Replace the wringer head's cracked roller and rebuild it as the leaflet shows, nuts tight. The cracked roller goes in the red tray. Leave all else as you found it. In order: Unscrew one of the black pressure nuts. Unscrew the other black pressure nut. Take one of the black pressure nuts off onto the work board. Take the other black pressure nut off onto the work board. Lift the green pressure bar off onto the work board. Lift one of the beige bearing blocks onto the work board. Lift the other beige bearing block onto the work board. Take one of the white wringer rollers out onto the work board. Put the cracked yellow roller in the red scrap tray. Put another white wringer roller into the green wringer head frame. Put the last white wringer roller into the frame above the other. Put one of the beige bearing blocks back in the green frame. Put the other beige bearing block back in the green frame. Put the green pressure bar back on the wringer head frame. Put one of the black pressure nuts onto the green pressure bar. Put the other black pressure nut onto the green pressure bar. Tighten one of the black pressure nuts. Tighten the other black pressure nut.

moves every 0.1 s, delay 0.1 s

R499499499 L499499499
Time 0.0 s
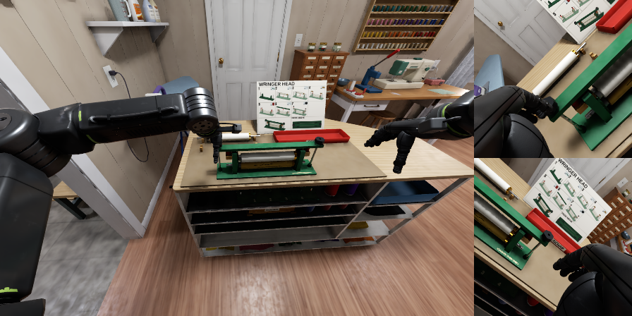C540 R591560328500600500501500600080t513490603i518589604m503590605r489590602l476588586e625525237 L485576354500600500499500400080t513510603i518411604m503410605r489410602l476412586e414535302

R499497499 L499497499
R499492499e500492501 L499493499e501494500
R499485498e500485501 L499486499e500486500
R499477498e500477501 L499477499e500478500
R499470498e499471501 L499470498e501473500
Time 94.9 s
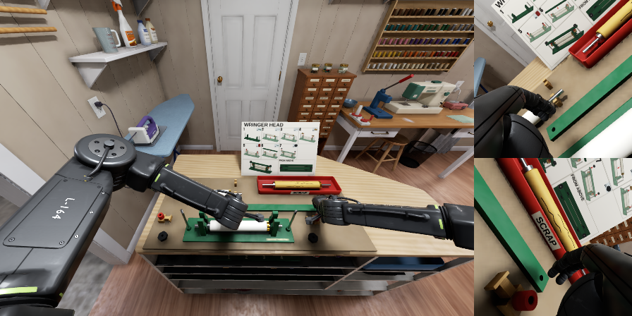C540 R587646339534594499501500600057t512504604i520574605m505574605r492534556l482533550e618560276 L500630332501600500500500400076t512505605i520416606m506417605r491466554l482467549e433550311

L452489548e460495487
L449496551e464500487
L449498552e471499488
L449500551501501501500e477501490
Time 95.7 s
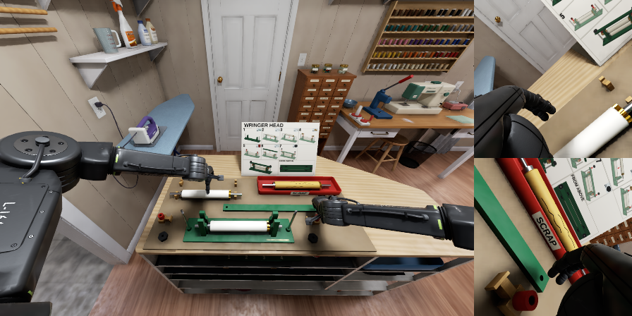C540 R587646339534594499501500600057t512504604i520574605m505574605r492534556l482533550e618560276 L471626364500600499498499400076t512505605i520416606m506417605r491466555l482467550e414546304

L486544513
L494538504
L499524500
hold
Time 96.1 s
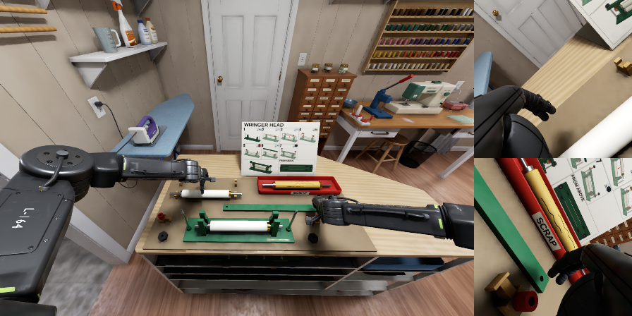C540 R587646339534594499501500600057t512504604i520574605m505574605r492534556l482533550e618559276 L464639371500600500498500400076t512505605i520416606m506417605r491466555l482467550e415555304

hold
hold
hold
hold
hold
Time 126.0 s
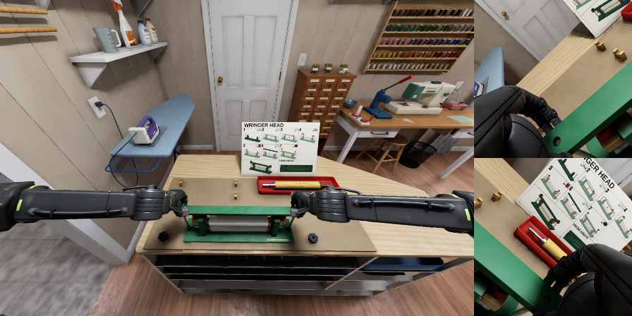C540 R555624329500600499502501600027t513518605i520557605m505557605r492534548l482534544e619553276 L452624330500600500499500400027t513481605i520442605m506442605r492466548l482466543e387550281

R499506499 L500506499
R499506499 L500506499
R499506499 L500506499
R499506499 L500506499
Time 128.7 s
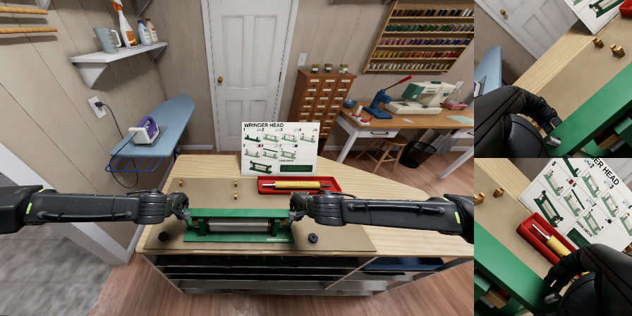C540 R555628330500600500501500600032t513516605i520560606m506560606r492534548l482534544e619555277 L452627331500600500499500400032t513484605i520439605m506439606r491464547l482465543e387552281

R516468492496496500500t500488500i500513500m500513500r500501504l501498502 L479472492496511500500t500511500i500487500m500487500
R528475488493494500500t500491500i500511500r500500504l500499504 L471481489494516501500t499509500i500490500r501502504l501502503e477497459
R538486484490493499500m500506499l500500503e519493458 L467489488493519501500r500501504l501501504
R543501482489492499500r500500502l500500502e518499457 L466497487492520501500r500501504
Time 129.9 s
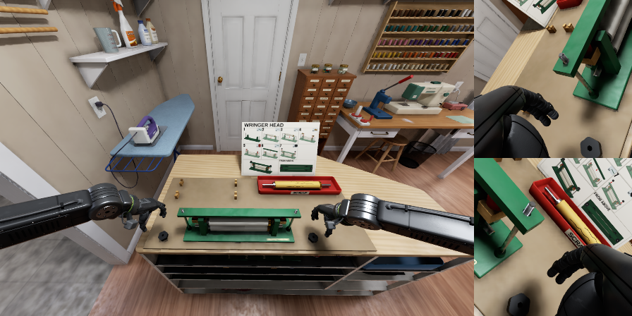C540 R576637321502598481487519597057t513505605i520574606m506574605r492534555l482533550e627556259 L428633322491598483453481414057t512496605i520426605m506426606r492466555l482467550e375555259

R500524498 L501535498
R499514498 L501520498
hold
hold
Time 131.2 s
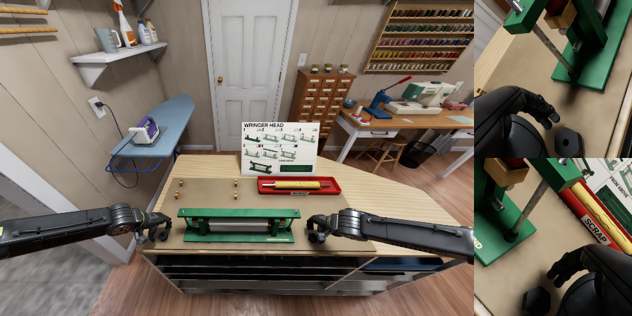C540 R577652321503598481487519597049t513509605i520571606m506569606r492534555l482533550e624561265 L428652322491598483451481415048t512492605i520432605m506431606r492466555l482467550e379561266

R500512498t500504500i500496500m500494500 L500511499t500496500i500505500m500506500
R500508499t500504500i500495500m500494500 L500508498t500496500i500505500m500506500
R500505499t500504500i500495500m500494500 L500505499t500496500i500505500m500501500
Rt500501500i500494500m500499500 Lt500495500i500505500
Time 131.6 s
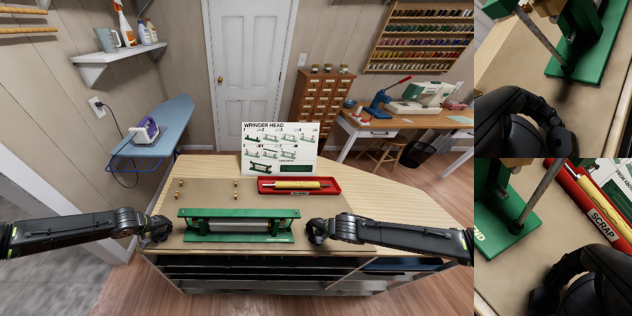C540 R577657320503598481488519597036t513514605i520566606m506560606r492534555l482533550e623564266 L428657322491598484449481416034t512487605i520439605m506440606r492466555l482467550e380563268

Rt500500499i500494499m500500499 Lt500499500i500501500m500502499
Ri500493499 Lt501492499i499503499m499506498r500500499l500500499
Ri500494500 Lt501487497i499506498m499508497r500500497l501500498
Rt500506500i500499500m500497500 Lm500507498
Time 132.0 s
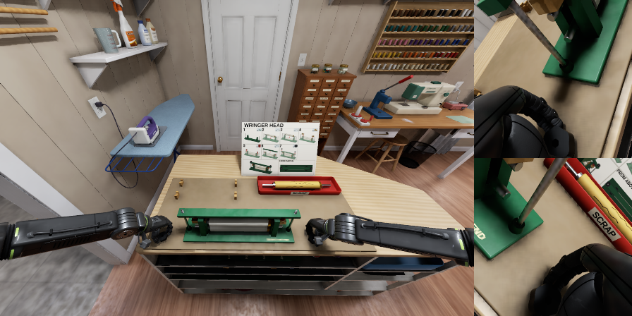C540 R577658320503598481488519597033t513513604i520559605m506559605r492534555l482533550e623564267 L428658322491598484450481416032t512485605i520442606m506440605r492466555l482467550e380563268

Rt501514499i499497499m500494499r500500498l501501498 Lt501487498i499506499m500508499r500500498l501500498
Rt502520496i499494497m499492497 Lt501487498r500500498l501500498
Ri499492498m499492497r500500497l501500498 Lm500508498r500500498
Rt501512498i499494499m500494498l500500498 Lr500500498l500500498
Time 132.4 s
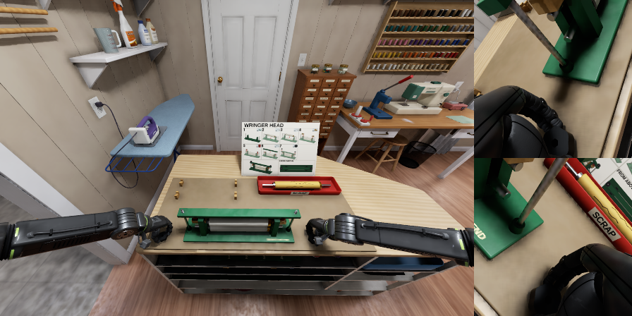C540 R577658320503598481488519597030t513516604i520559605m505558605r492534554l482533548e623564267 L428658322491598484450481416029t513484604i520443605m505441606r492466552l483467547e380563268

R500494499t500511498r500500498l500500498 L500497499
R500483499r500500498l500500498 L500491499t500487497r500500498l500500498
R500467499500496500500r500500498l500500498 L500481499
R500450499500488500500 L500469498
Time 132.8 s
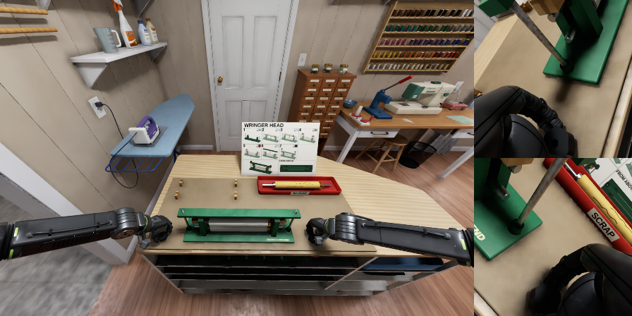C540 R577657320503598481488519597030t513516604i520559605m506558605r492534551l482533546e624563266 L428657322491598484450481416029t513484605i520443605m506441606r492467550l482467545e380563268

R500444499500473500500t500512498r499500498l500501498 L500460499500496500500r500499499l500499499
R499446498500457500500t500514497i499492498m499493497 L500454499500490500500
R498452498500444500500t501516497m499492497r500501498 L500451499500479500500t501485497i500507498r500499499
R499457499500437501500t501517497i499491498l500501499 L499450499500469500500t501483497m499509497l500499499
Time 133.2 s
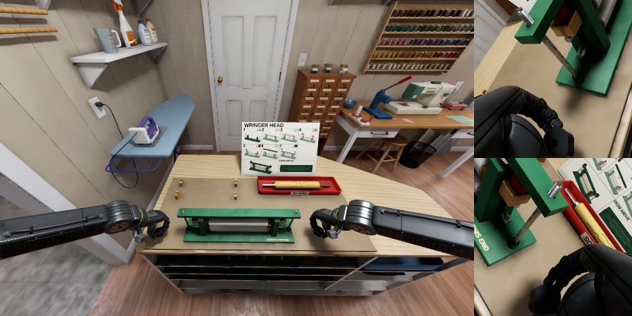C540 R577640320508598482465519592030t513516604i520559605m505558605r491534549l482534544e627557259 L428646322491598483453481414029t512484604i520443605m506441606r492466548l482466544e377559263

R498459500499435501500t501517496m500492497r500501499 L499449500500461500500t501482496i499508498m499510496r500499499
R497460500499434501500r500501499 L499450500500457501500
R495462500499434501500 L502452501500455501500l500499500
R492466501500434502500 L506456503500454501500r499499499
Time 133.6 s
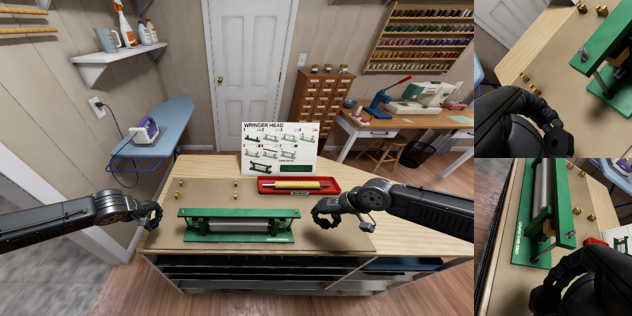C540 R577627320518598491414520547029t513516604i519559605m505558605r492535547l482535543e628553257 L428630322498598481489481402028t512484604i520443605m505442606r492465547l482466543e375556258

R488471502499434502500e485488536 L514463505501454500500
R484477504499434502500e479485544 L522471507501454500500e521476547
R479482506499434501500e475485548 L531480510501454501500e535455565
R475487508499434501500e467480553 L537488512501455502500e552438575
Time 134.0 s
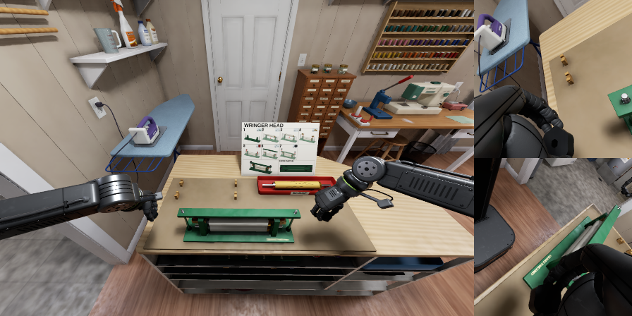C540 R574618321519598503403519485029t513516604i520559605m505558605r492535547l482535543e624550267 L431618323507598483533481407028t512484604i520443605m505442606r491464547l482465543e378553265

R471492509498435501500e458473556 L538493514501456503500e565437573
R469496510498435501500e449468556 L537496514501459504500e569446563
R468499510498437500500e443466553 L532500511501466503500e564463548
R468503510498440500500e439469547 L524506507501475502500e552477534
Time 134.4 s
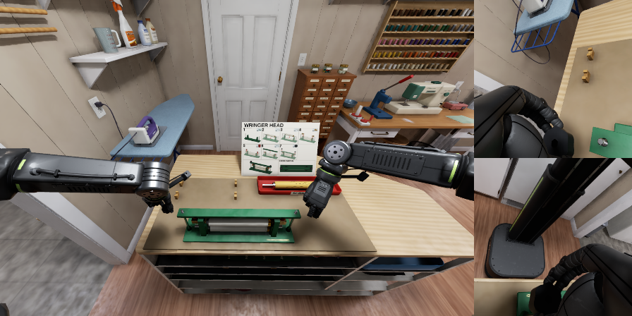C540 R566614324510599514439517422029t513516604i520559605m505558605r492535547l482535543e612542284 L443614327513598489574483435028t512484604i520443605m505442606r491464547l481465543e395534288

R473508508499451500500e446478537 L515511503501485501500e537488522
R482512505499468500500e463491524 L507512501e524494514
R491512502500484500500 L503510500e514497508
Rt500514498i499492498m500493498r499501500 L501505499500499500500t501487498i499505499m500507498
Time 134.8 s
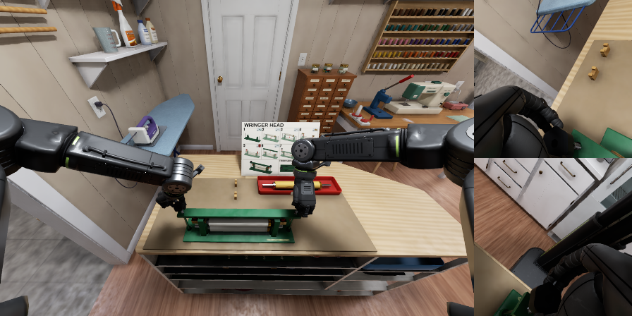C540 R556615328500599515498515401029t513516604i520559605m505558605r492535547l482535543e595534296 L451616330513599493589485458028t512484604i520443605m505442606r491464547l481465543e410528297

Rt499511498i500494498m500494498
hold
hold
Rt501512498
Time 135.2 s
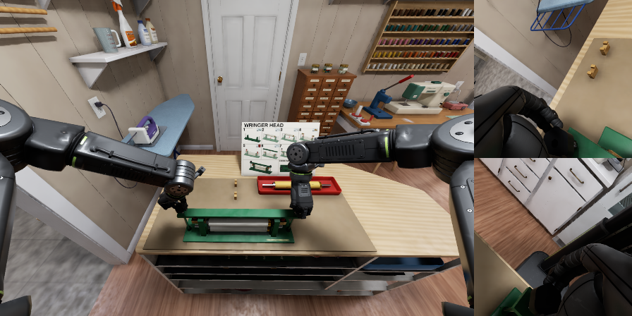C540 R555618328499599515507515401030t512515604i520558605m505558605r491536547l482535543e593534298 L452618330513599493590485459029t512484605i520443605m505441606r491464547l481465543e411528298

hold
hold
R500501499 L500500500
R500503499 L500502501
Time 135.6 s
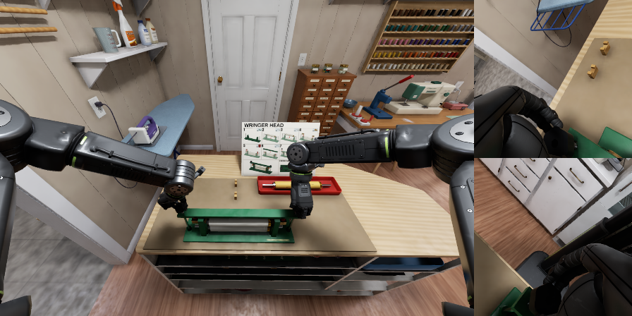C540 R555618328499599515507515401030t512515604i520558605m505558605r491536547l482535543e593534298 L452618330513599493590485459029t512484605i520443605m505441606r491464547l481465543e411528298

R500505499 L500504502
R500506499 L500506502
R500507499 L500506501
R500506499 L500507499
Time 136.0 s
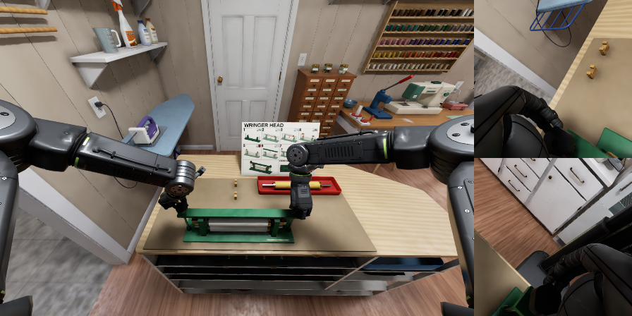C540 R555620328499599515507515401030t512515604i520558605m505558605r491536547l482535543e593535298 L452620331513599493590485459029t512484605i520443605m505441606r491464547l481465543e412529298

R500506499 L500507499
R500506499 L500507499
R500505499t502512498 L500506499
hold
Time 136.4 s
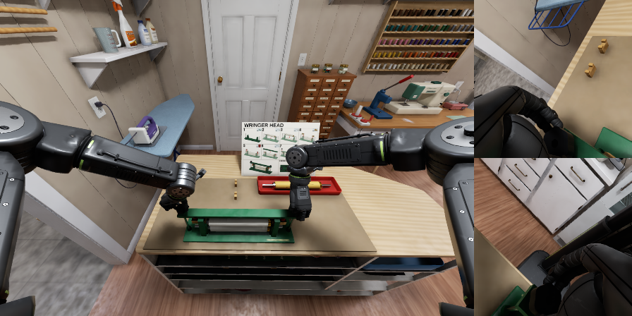C540 R555622328499599515506515401030t512515604i520558605m505558605r491536547l482535543e593537299 L452622331513599493590485459029t512484605i520443605m505441606r491464547l481465543e412530299

R500501499 Lt500486497m500508497
Rt502512498i499494499 Lt500483496i499506498
Rt502514498m500493498 Lt501481496i499507498m500509497
Rt503516497i498493498m500492497 Lt501480495
Rt503518496i498492498
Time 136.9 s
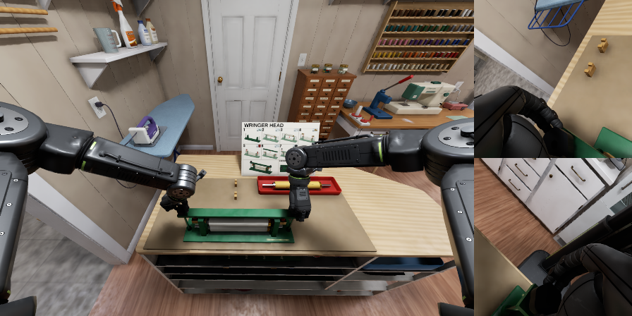C540 R555623328499599515507515401030t512516604i520558605m505558605r491536547l482535543e593537299 L452623331513599494590485459029t512484605i519444605m505442605r491464547l481465543e412531300

hold
hold
R500500499500501500500 L500500499500501500500
R500500499500503500500 L500500499500503500500
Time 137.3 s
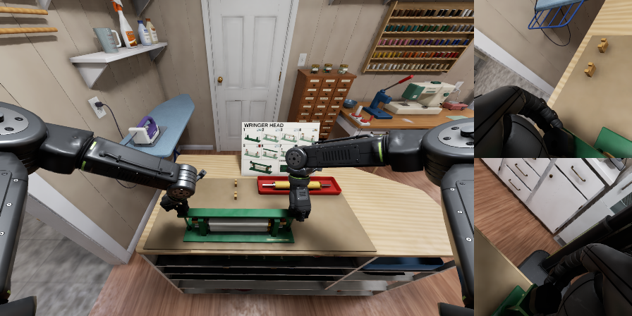C540 R554623328499599515507515401029t512516604i519558605m505557605r491536547l482535543e593537299 L452623331513599494590485459029t512484604i519444605m505442605r491464547l481465543e412531300

R500500499500509500500 L501500499500509500500
R500501499500517500500e503500498 L501500500500517499500
R499501499500529500500 L501500500500529499500e491496493
R499500499500541500500 L502500500500540499500e479504488
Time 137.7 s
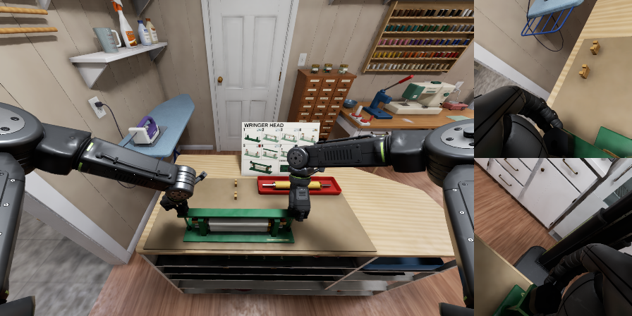C540 R554623328501599515495515401029t513516604i519558605m505557605r491536547l482535543e594537299 L452623331512599492585485449029t512484604i519444605m505442605r491464547l481465543e412530299

R498501500500552500500e526513485 L503500499500552500500e463519480
R498501500500561500500e536522478 L504501499500561500500e449536471
R498501500500567501500e543529470 L504501499500566499500e445545464
R499500501500569501500 L504500498500569499500e449546460
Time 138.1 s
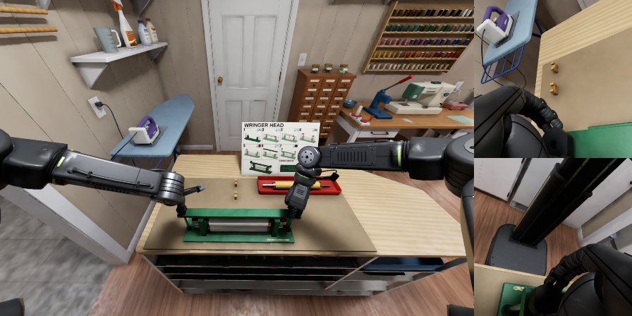C540 R554623329510599512442516420029t513516604i519558605m505557604r491536547l482535543e600540295 L453623331506599486542485411029t511484604i519444605m505442605r491464547l481465543e402534294

R500500501501570501500e536518467 L503500498501569499500e460534463
R500500501500570501500 L502500497501570499500e473523470
R501500501501570501500e527510469 L502500497501569499500
R501500501501570501500e523508471 L502500497501569499500e490508487
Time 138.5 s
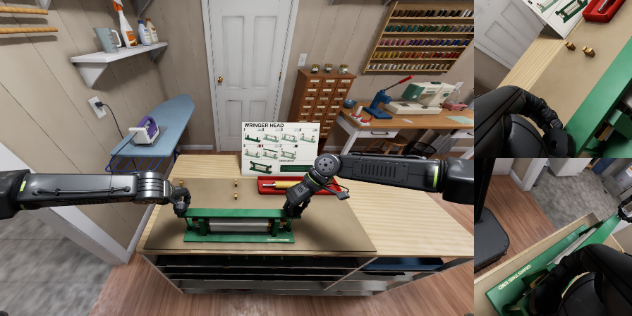C540 R554623329516599502403516485029t512516604i519558605m505557604r491536547l482535543e612545285 L453623331494599485467484407029t511484604i519444605m505442605r491464547l481465543e388546282

R501500501501570501500e519510475 L501500497500569499500
R501500500501570502500 L500500497500569499500e502510504
R501500500501570502500 L500500497500569498500
R501500500501570501500 L500500496500570498500
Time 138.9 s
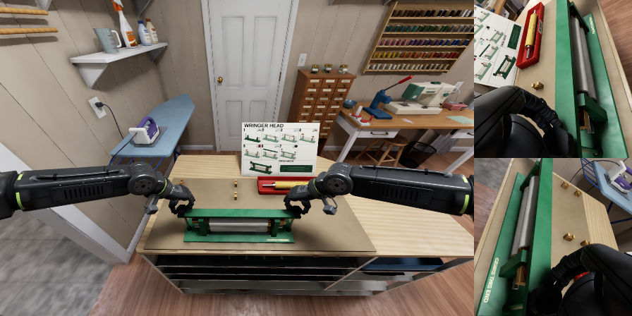C540 R554623329513599490420517558029t512516604i519559605m505558604r491536547l482535543e619548276 L453623330485599494411483457029t513484604i520443605m505442605r491464547l481465543e386548279

R501500500501570501500t502516496i500491498m500491497 L499500496499570498500
R501500500502570501500 L499500496499570499500e523507528
R502500499502570500500e485504522 L498500497499570499500e527501531
R502500499502570500500e477497531 L498500498499570500500t499482495i499508498e531497532
